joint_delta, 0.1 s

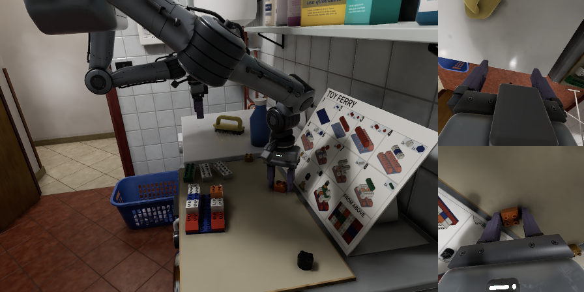R joints 48 28 -78 64 -64 -27 62, 476 -212 28, -1 1 -100, -80 60 1, 45. L joints -24 0 2 124 2 -100 -4, 294 260 137, 0 0 -100, 0 -100 0, 94. Torso joints 643. Base. Camera 205 -878 474, 13 91 -40, 98 -17 -7

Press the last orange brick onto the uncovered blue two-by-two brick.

R500500500500500500500460 B500500500
